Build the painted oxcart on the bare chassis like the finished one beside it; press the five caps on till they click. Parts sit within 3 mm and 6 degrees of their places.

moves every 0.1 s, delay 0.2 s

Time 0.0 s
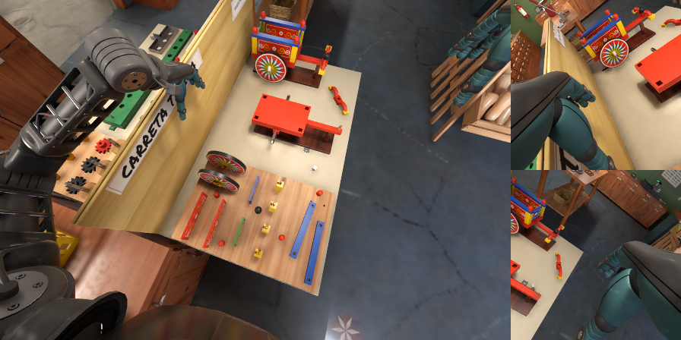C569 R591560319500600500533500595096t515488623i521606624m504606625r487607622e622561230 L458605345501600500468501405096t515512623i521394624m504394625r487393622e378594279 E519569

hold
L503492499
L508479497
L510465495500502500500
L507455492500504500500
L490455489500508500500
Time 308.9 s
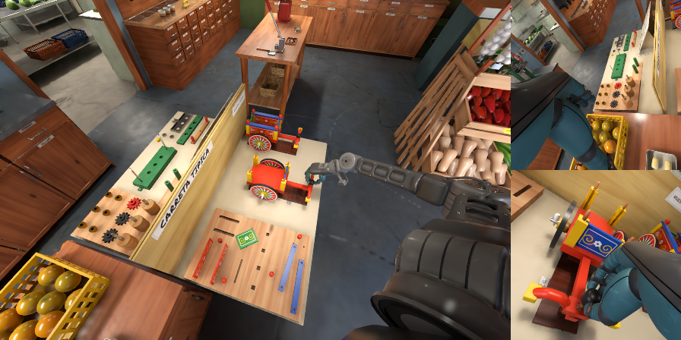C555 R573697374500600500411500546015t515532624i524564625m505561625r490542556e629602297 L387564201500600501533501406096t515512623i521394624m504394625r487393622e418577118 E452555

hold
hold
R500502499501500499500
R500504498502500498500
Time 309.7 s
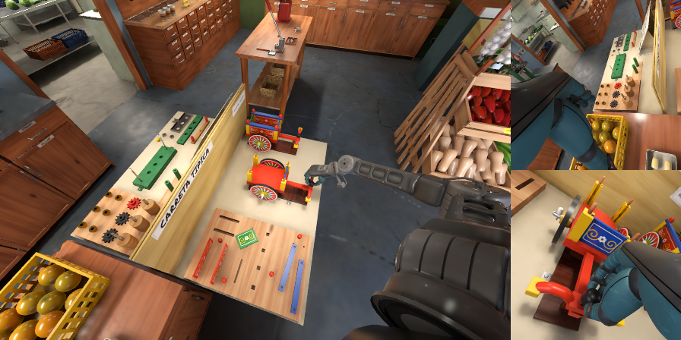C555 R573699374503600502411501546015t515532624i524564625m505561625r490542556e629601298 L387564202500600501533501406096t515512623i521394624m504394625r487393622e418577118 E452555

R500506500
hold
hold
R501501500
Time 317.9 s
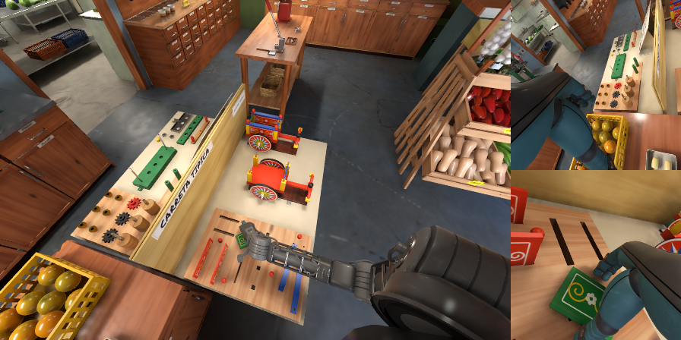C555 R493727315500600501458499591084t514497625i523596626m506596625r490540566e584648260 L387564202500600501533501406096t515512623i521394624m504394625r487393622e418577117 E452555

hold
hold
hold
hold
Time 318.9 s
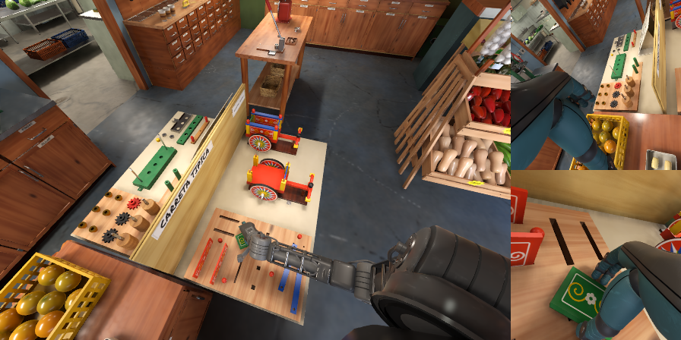C555 R493726315500600500458500591064t515507624i524587625m506586625r490540566e584648260 L387564202500600501533501406096t515512623i521394624m504394625r487393622e418577117 E452555

Rt500506500i500496500
Rt500506500m500496500r500500497
Rr500500497
Ri500497500
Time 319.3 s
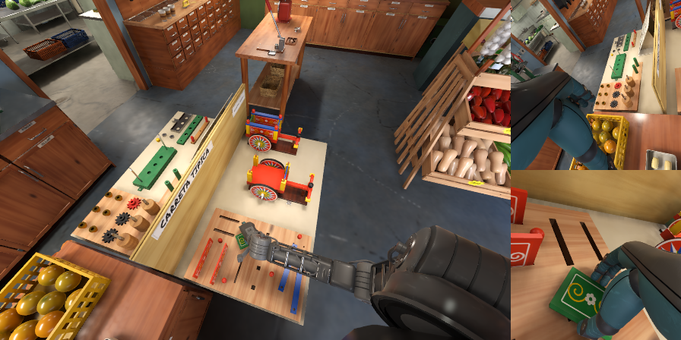C555 R493726315500600500458500591060t515510624i524585626m506584625r490540563e584648260 L387564202500600501533501406096t515512623i521394624m504394625r487393622e418577117 E452555

Rt500506500r500501498
hold
hold
R507501501500504500500e505499503
R514502504500507500500e508498502
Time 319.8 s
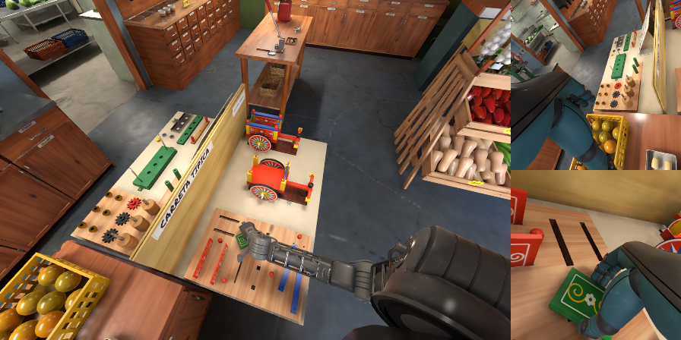C555 R493726315500600500458500591058t515510625i524584625m506584625r490541559e584648260 L387564202500600501533501406096t515512623i521394624m504394625r487393622e418577117 E452555

R518502505500509500500t500503500e509498502
R519503505500510500500t500501500i499500500e508498499
R519503505500510499500t499502500i500499500m500497500r500500501
R518503504499509499500t499501500r500500502
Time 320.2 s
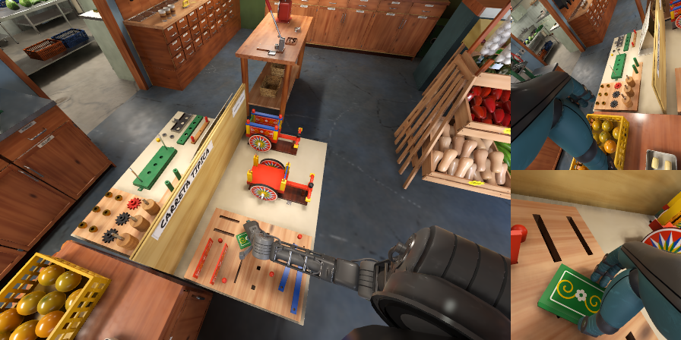C555 R498726317499600500468500595055t516513625i524583626m506583625r490541559e586648261 L387564202500600501533501406096t515512623i521394624m504394625r487393622e418577117 E452555

R512503502r500499503
R505503500500502500500t499501500
Rm500499500r500500502
R502503499t499501500
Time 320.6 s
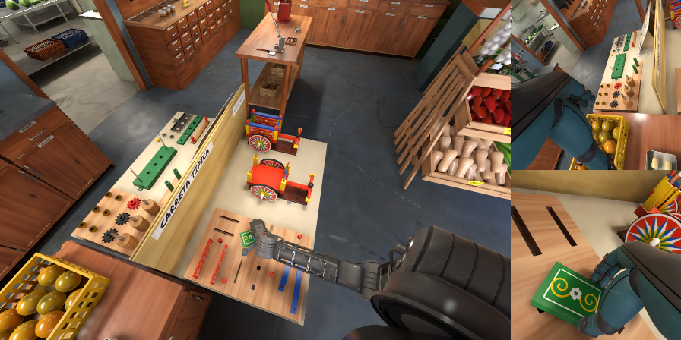C555 R503726319500600500477500597055t516512625i524582626m507582625r490541562e588647259 L387564202500600501533501406096t515512623i521394624m504394625r487393622e418577117 E452555

Rt499500500r500500501
R501501499t499498500i500503500m500502500r500500501
R500499499t499493500i500507500m500507500r500499502
R496499498499498500500t499490500i500509500m500510500r500499503
R491499497500497500500i500507500
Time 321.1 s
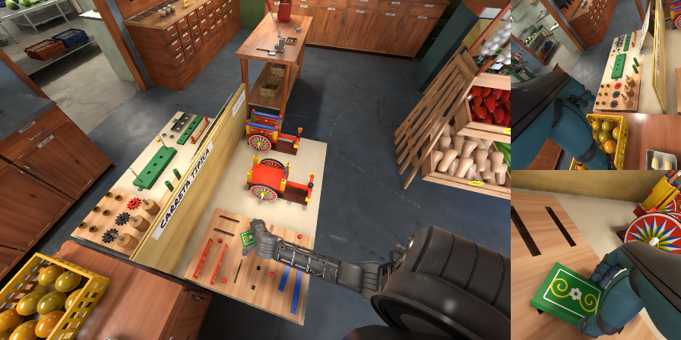C555 R503725318500600500478500597057t515511625i524584626m507583625r490541564e588647259 L387564202500600501533501406096t515512623i521394624m504394625r487393622e418577117 E452555

R488500496500497500500r500500501
R488500494500496500500
R491501496
R495502498
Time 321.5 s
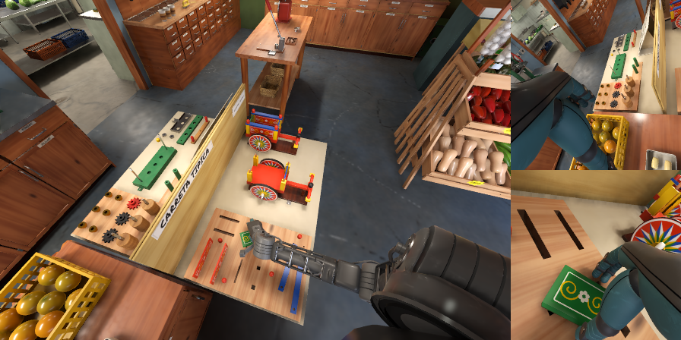C555 R499725317500600499474501596075t515502625i524592626m507592625r490540566e587648260 L387564201500600501533501406096t515512623i521394624m504394625r487393622e418577117 E452555

R498502499500499500500
R500502500
hold
R500501500
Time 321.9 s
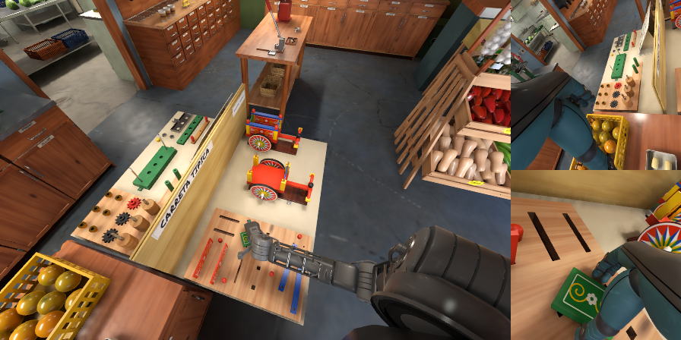C555 R498726316500600500471500596075t515502625i524592626m507592625r490540566e585648260 L387564202500600501533501406096t515512623i521394624m504394625r487393622e418577117 E452555

hold
Rm500501500
Rt500504500i500496500m500495500
hold
R500501500500499500500i500496500
R500501500500495500500t500501500i499500500m500499500
R500501500500490500500t501505500i499498500m500497500r500501498
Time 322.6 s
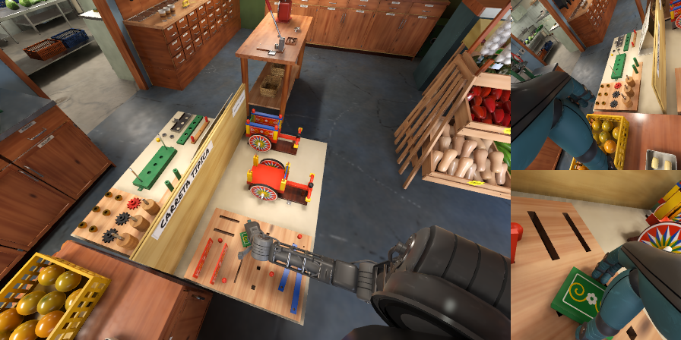C555 R498726316500600500471500596069t515505625i524588626m507588625r490540566e585648260 L387564202500600501533501406096t515512623i521394624m504394625r487393622e418577117 E452555

R500500500500488501500t500506500r500500497
R500500500500487501500i500497500r500500497
R500500500500486500500t500505500i500496500m500497500r500500497
R500500500500486500500r500500497
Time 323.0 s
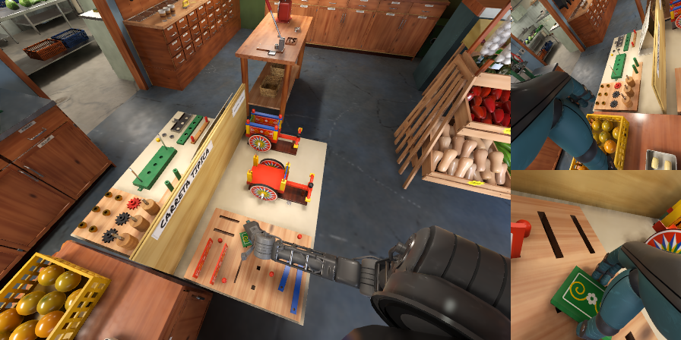C555 R497726316499600500457500591064t515508625i523587626m506586625r490540564e590647265 L387564202500600501533501406096t515512623i521394624m504394625r487393622e418577117 E452555

R500501499500486500500m500497500
R501501499500486500500t499503500i500498500m500498500r500501498
R501501499499486500500t499502500m500499500r500501500
R502501499499487500500t498501500
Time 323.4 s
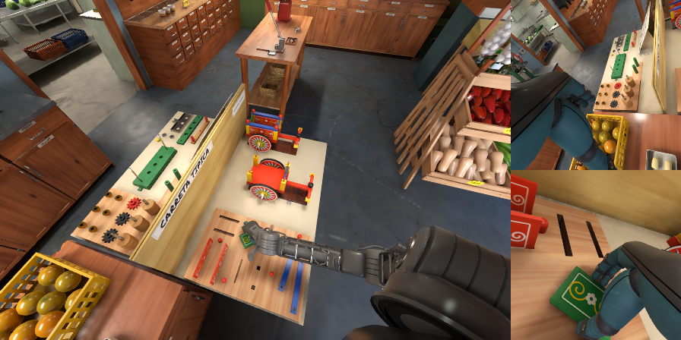C555 R497726316500600500442500581062t516508625i523586626m506585625r490540561e593645270 L387564202500600501533501406096t515512623i521394624m504394625r487393622e418577117 E452555

R502501499500487500500i501499500r500500502
R502501499500486500500m500501500
R503501499500486500500t499501500r500499502e508488525
R504501499500486501500
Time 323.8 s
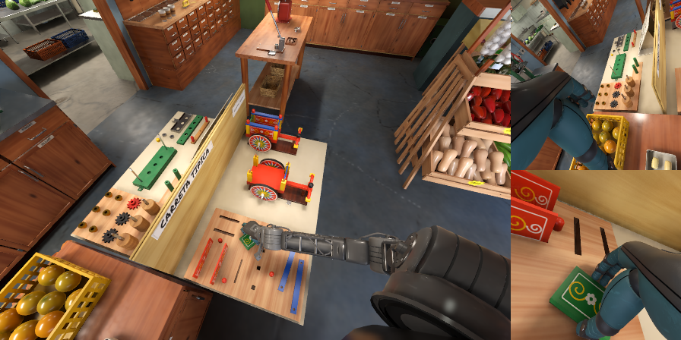C555 R498726315500600500425500566063t515508625i524586626m506585625r490541561e598640281 L387564202500600501533501406096t515512623i521394624m504394625r487393622e418577117 E452555

R505501498500486501500t499500500r500500502
R505501498500486500500m500499500
R506500498500486500500r500500501
R507500498500486500500t500503500i499498500
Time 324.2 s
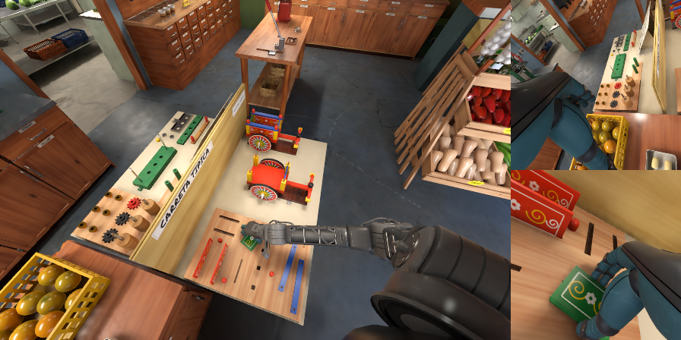C555 R500726315500600500413500549064t515507624i524587625m506586625r490541563e600635291 L387564202500600501533501406096t515512623i521394624m504394625r487393622e418577117 E452555

R509501497500487500500t500504500m500498500r500500499
R511501497499488500500r500500498
R513500497499490500500t500503500m500499500
R514500497500492500500t500502500
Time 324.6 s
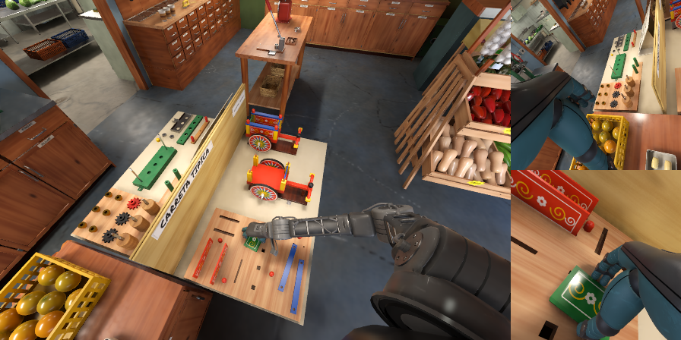C555 R503726314500600500405500530063t515508624i523587625m506585625r490541564e602628301 L387564202500600501533501406096t515512623i521394624m504394625r487393622e418577117 E452555

R509501497t500501500
Rr500500501
Ri500499500
hold
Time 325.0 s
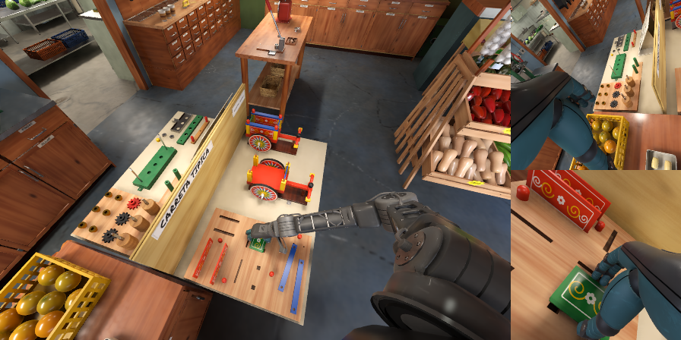C555 R507726313500600500402500521063t515508624i523587625m506585625r490541562e604625304 L387564202500600501533501406096t515512623i521394624m504394625r487393622e418577117 E452555

R502501500r500500501
R508501498500499500500
R515501497t501500500r500500501
R519501496
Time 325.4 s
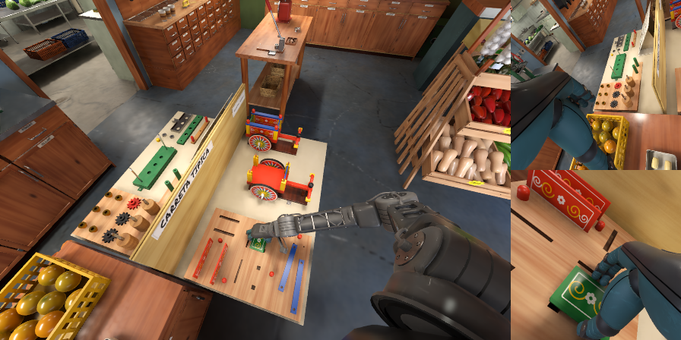C555 R509726313500600500402500520063t515508624i523587625m506585625r490541564e605624304 L387564202500600501533501406096t515512623i521394624m504394625r487393622e418577117 E452555

R519501495
R520501495t500501500
R521501496
R520501496
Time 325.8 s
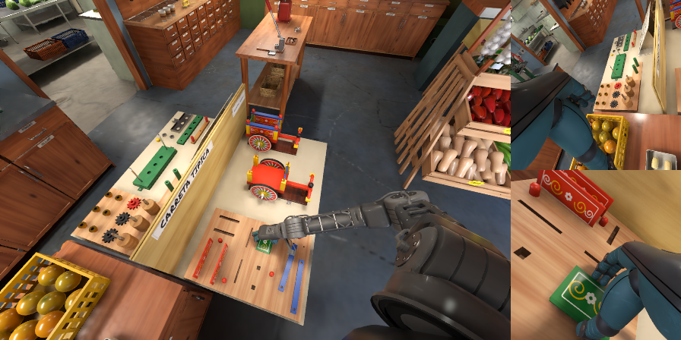C555 R517726311500600500402500520064t515507624i523587625m506585625r490541564e610621302 L387564202500600501533501406096t515512623i521394624m504394625r487393622e418577117 E452555

R519501496500501500500
R517501496500505500500
R513501497500509500500
R507501498500512500500
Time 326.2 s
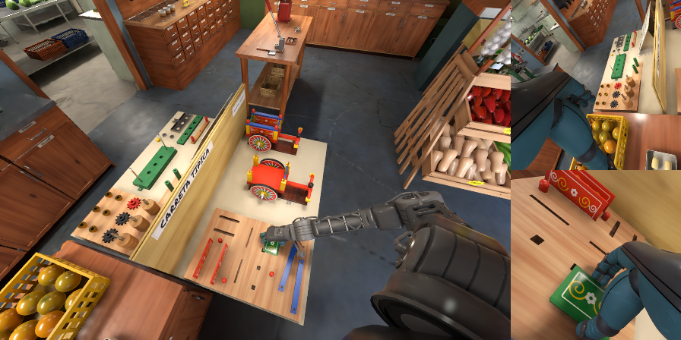C555 R525726309500600500403500523064t515507624i523587625m506585625r490541564e616619299 L387564202500600501533501406096t515512623i521394624m504394625r487393622e418577117 E452555

R503501500500515500500
R500501501500516500500
R500501501500516499500
R501501501500516499500
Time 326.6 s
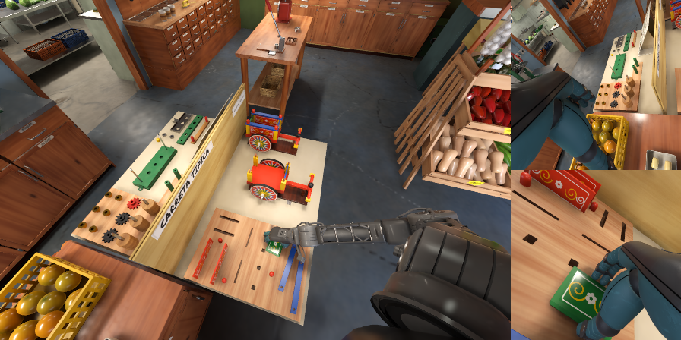C555 R526726309499600499409500542064t515507624i523586625m507585625r490541564e620624286 L387564202500600501533501406096t515512623i521394624m504394625r487393622e418577117 E452555

R501501501500516500500
R501501501500516500500t500501500m500499500r500500501
R501501500500516500500
R501501500500516499500e492512466
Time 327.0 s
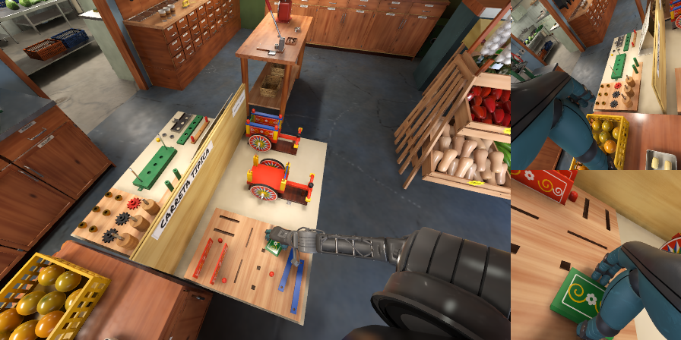C555 R527726309499600499419500559064t515507624i523586625m507585625r490541564e620628275 L387564202500600501533501406096t515512623i521394624m504394625r487393622e418577117 E452555

R502501500500517499500
R502501500501517500500
R502501499500516500500t501501500
R502501499500516499500
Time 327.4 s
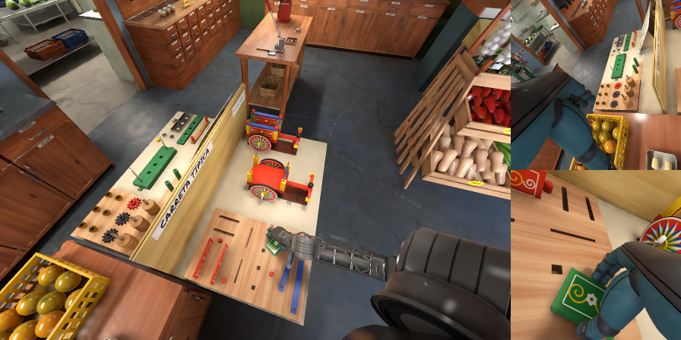C555 R527726309499600499436500577064t515507624i523586625m507586625r490541565e616633261 L387564202500600501533501406096t515512623i521394624m504394625r487393622e418577117 E452555

R502501500500516499500e484508472
R501501500500516500500
R502501502500516500500e485506483
R501501501500516499500e488505491
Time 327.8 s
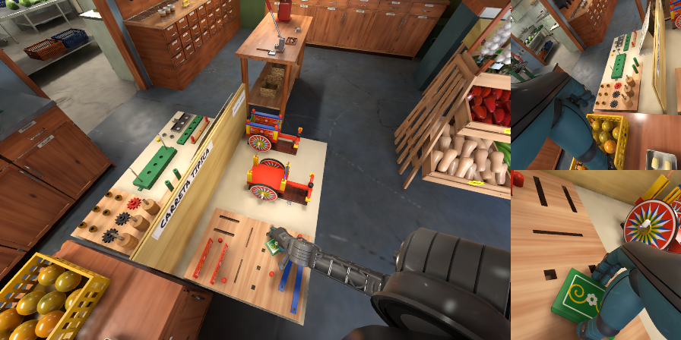C555 R528726309499600500457500590064t515507624i523586625m507586625r490541565e609637245 L387564202500600501533501406096t515512623i521394624m504394625r487393622e418577117 E452555

R501501502500516499500e489505496
R500501502500516500500e490505498
R500501502500516500500e491505500
R501501501500516500500e491505502
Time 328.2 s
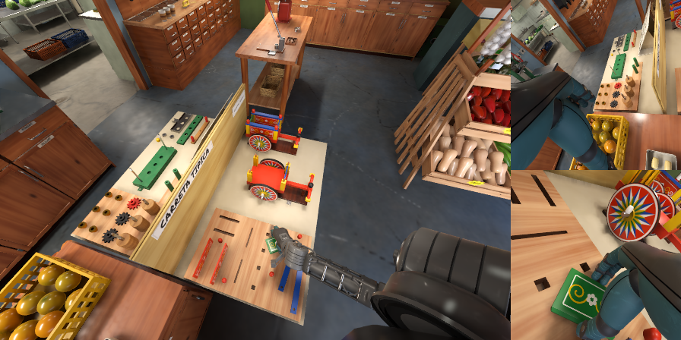C555 R528726309499600500477500597064t515507624i523586625m507586625r490541565e605639242 L387564202500600501533501406096t515512623i521394624m504394625r487393622e418577117 E452555

R501501501500517500500e491505503
R501501501500516499500e491505505
R500501500499516499500e491505506
R500501500499516500500e491505507
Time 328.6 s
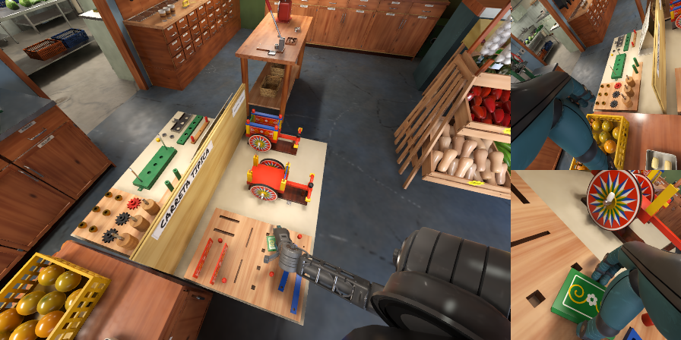C555 R528726310499600500503500600064t515507624i523586625m507586625r490541565e601641243 L387564202500600501533501406096t515512623i521394624m504394625r487393622e418577117 E452555

R500501500500516500500e492505507
R501501499500516500500e492505508
R501501499500516500500e491505508
R500501499500516500500e490505509
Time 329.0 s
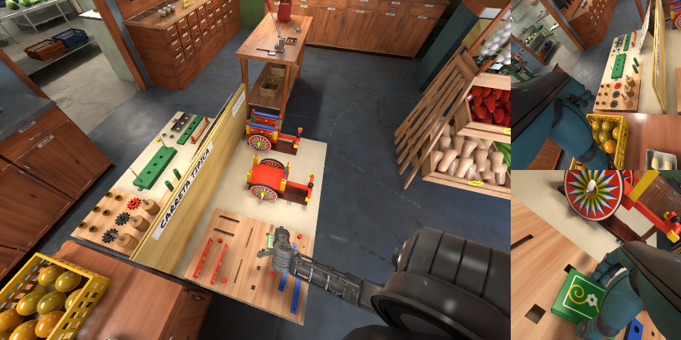C555 R528726310499600500523500597064t515507624i523586625m507586625r490541565e598643246 L387564202500600501533501406096t515512623i521394624m504394625r487393622e418577117 E452555

R500501499499516500500e490505509
R500501498499516500500e490505510
R500501498500515500500e491504510
R503501503500512500500e495503510
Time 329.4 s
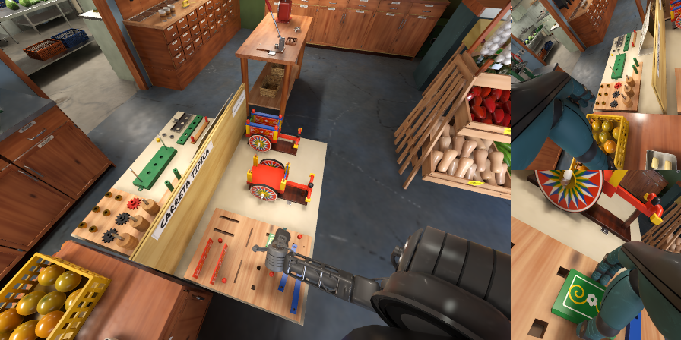C555 R528726310499600500545500589064t515507624i523586625m507586625r490541565e595645249 L387564202500600501533501406096t515512623i521394624m504394625r487393622e418577117 E452555

R506501508499508500500
R506501507m499500501e500500507
Re501499505
hold
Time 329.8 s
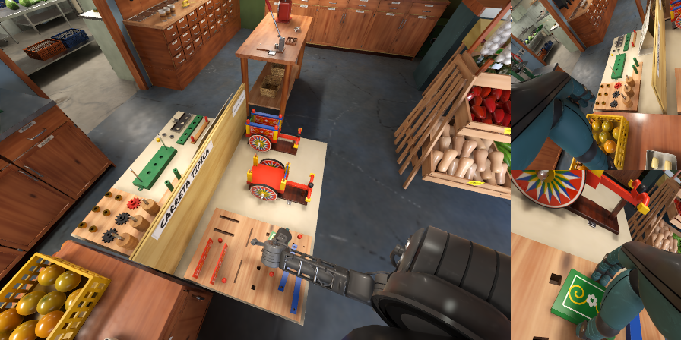C555 R530726311499600500558500581064t515506624i523585625m507585625r490541565e593646253 L387564202500600501533501406096t515512623i521394624m504394625r487393622e418577117 E452555

hold
R504501506500500500500
R508501511
R511501515
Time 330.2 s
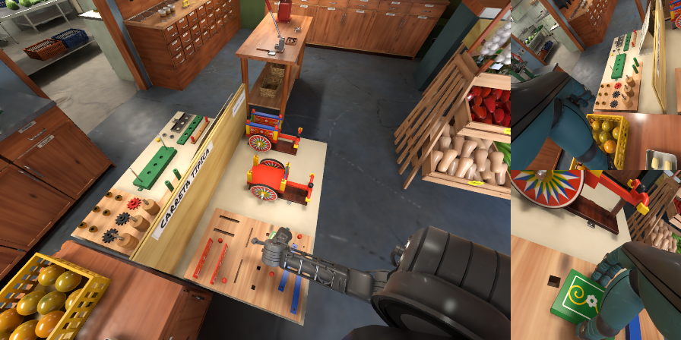C555 R530726312499600500558500581064t516506624i523586625m506584625r490541565e593646254 L387564202500600501533501406096t515512623i521394624m504394625r487393622e418577117 E452555

R511501515500499500500
R512501516500498500500
R511501515500497500500
R509501513500494500500
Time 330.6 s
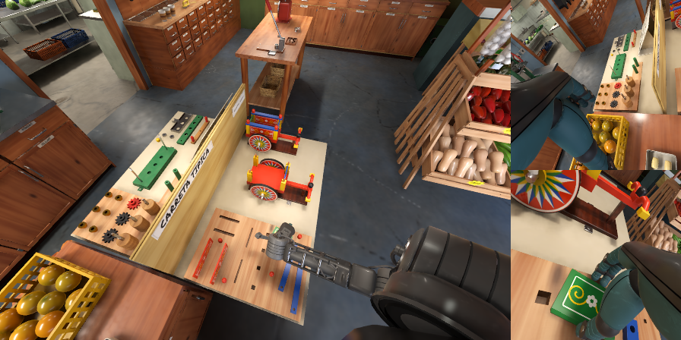C555 R534726318500600500557500582064t516506624i523586625m506584625r490541565e595645256 L387564202500600501533501406096t515512623i521394624m504394625r487393622e418577117 E452555

R507501509500490500500
R504500506501488500500t499502500e516493511
R502501504501487500500
R502501503500487500500
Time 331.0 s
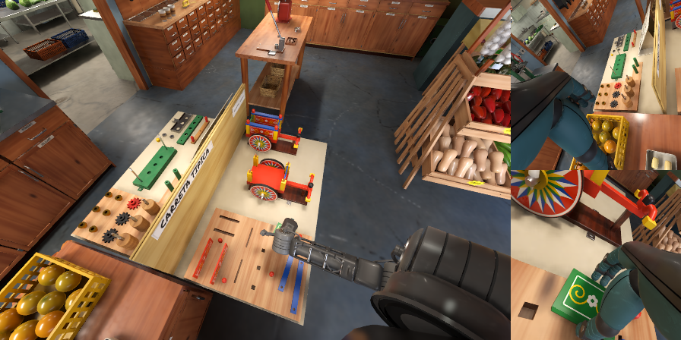C555 R538726322500600500548500588064t516506624i523586625m506585626r490541565e599643259 L387564202500600501533501406096t515512623i521394624m504394625r487393622e418577117 E452555

R502500502500487500500
R502500504500488500500
R502501504500489500500t500501500
R501500503500493501500
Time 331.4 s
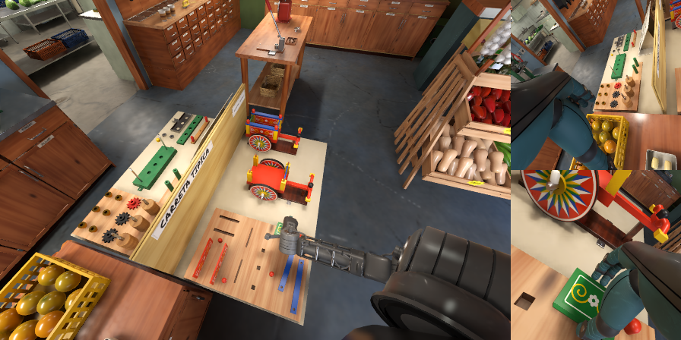C555 R538726324500600500528500596064t515506624i523586625m506585626r490541565e607639265 L387564202500600501533501406096t515512623i521394624m504394625r487393622e418577117 E452555

hold
R500500500500500500500
hold
hold
Rt500501500
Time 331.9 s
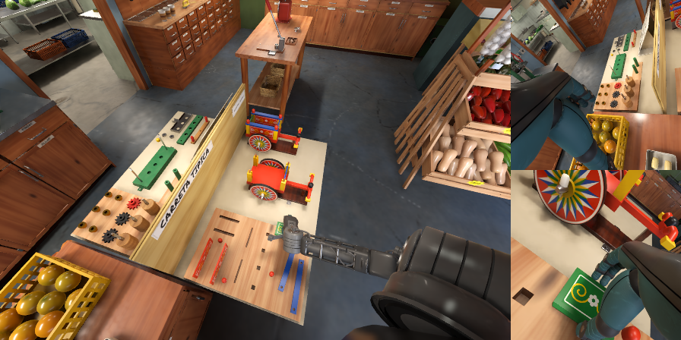C555 R539726324500600500522500598065t516506624i523586625m506585626r490541565e609638266 L387564202500600501533501406096t515512623i521394624m504394625r487393622e418577117 E452555

Rt500499500i500501500m500501500
Rt500496500i500504500m500504500
Ri500504500m500504500
Rm500504500
Rt500499500
Rr500500501
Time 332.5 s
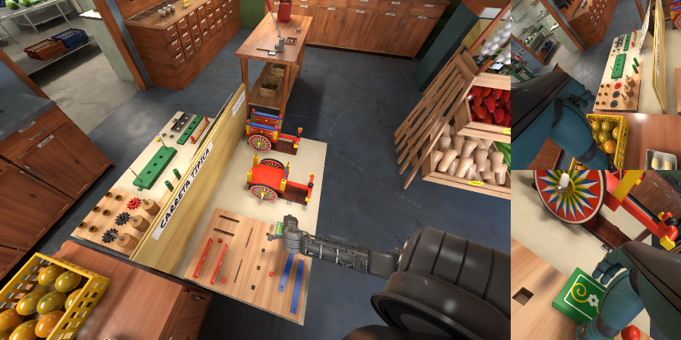C555 R539726324500600500522500598071t515503624i523590625m506589626r490541565e609638266 L387564202500600501533501406096t515512623i521394624m504394625r487393622e418577117 E452555

hold
R500498500t500501500
R500495500
R500491501
R500488500
R500489500
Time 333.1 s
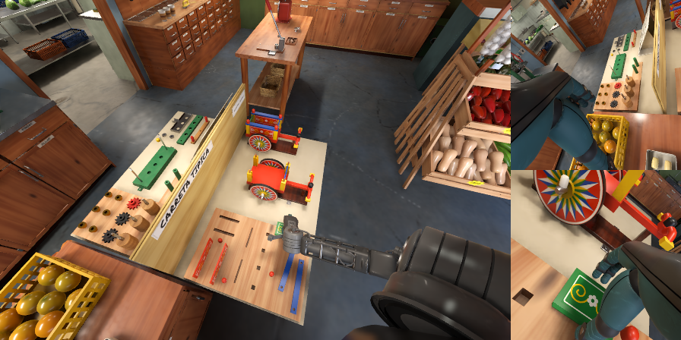C555 R539725324500600500522500598072t515503624i523590625m506590626r490541566e609638266 L387564202500600501533501406096t515512623i521394624m504394625r487393622e418577117 E452555

R500492500
R500495500
hold
hold
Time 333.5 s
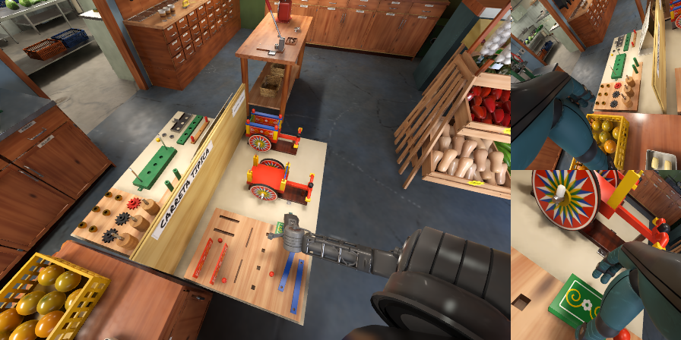C555 R539721325500600500522500598072t515503624i523590625m506590626r490541566e611637266 L387564202500600501533501406096t515512623i521394624m504394625r487393622e418577117 E452555

hold
R501496503495501501500t500513500i500488500m500488500
R502492506489501502500e505494514
R503491509485501503500t500512500i500489500m500488499
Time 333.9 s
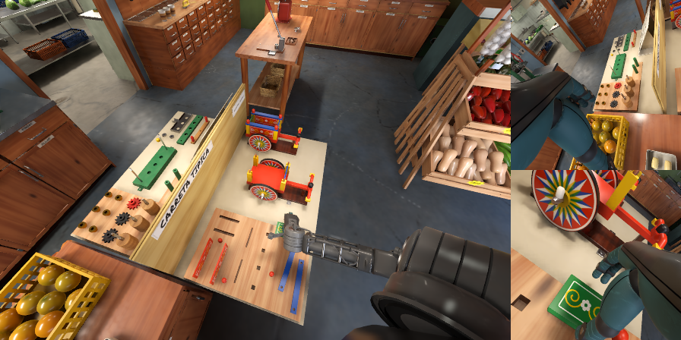C555 R539720325499600497523503597068t515505624i523588626m506588626r490541566e611636266 L387564201500600501533501406096t515512623i521394624m504394625r487393622e418577117 E452555

R503493510483501504500t500510500i500488500m500487499
R503497510482502504500t499509500i500488500m500488500
R504500511483502504500t499509500i500489500m500489500
R503501511483501504500t500508500m500495500
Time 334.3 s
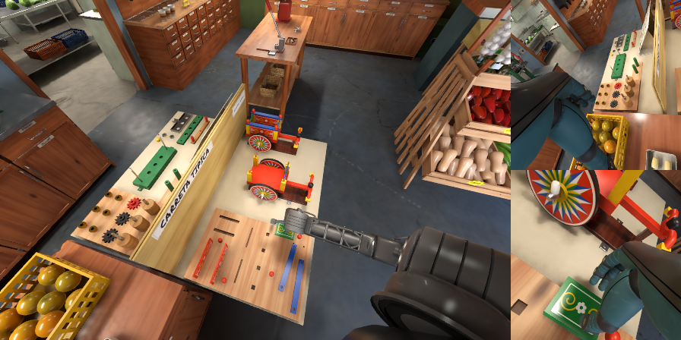C555 R540717327494597476523524594039t515519624i523574626m506573625r490541566e613634272 L387564201500600501533501406096t515512623i521394624m504394625r487393622e418577117 E452555

R504502511483501504500t500501500i500498500m500499500
R503502511483502505500t501504499i500496499m500497499r500500498
R504503510483502505500t500501500i500498500m500499500r500499500
R504503511483502505500t500505499i500497499m500497499r500500499
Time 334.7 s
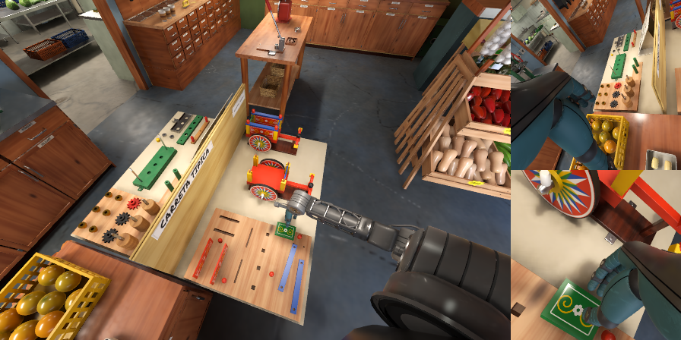C555 R541717331488587453523549584025t515526624i523566626m506566625r490541566e611633279 L387564202500600501533501406096t515512623i521394624m504394625r487393622e418577117 E452555

R503504511483501505500t500499500i500501500m500501500r500500501
R503506508483501504500t500504499i500499499m500498499r500500499
R503509507483502504500t500500501i500502501m500501501r500500501
R502512505483502505500t500500501
